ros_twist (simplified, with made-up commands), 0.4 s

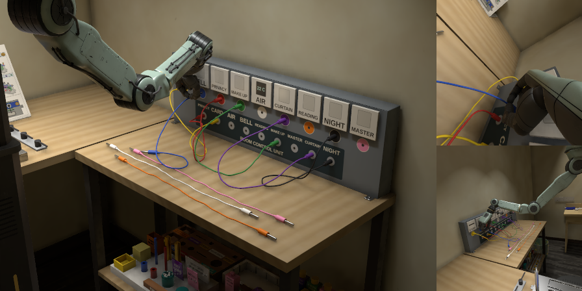R 744 319 942, 32 -1 -95, 4 100 0, 0, tips 23 46 129, 25 65 131, 8 53 81, -14 50 72. Camera -502 -1262 1620, 60 70 -39, 75 -66 0

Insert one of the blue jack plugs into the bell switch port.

twist: {linear: {x: 0.031, y: 0.003, z: 0.005}, angular: {x: 0.00, y: -0.36, z: 0.13}}
gripper: {position: 0.000}
thumb: {thumb_x: 0.000, thumb_y: 0.006, thumb_z: -0.003}
index: {index_x: 0.001, index_y: -0.003, index_z: -0.002}
middle: {middle_x: 0.000, middle_y: 0.000, middle_z: 0.000}
ring: {ring_x: 0.000, ring_y: 0.000, ring_z: 0.000}
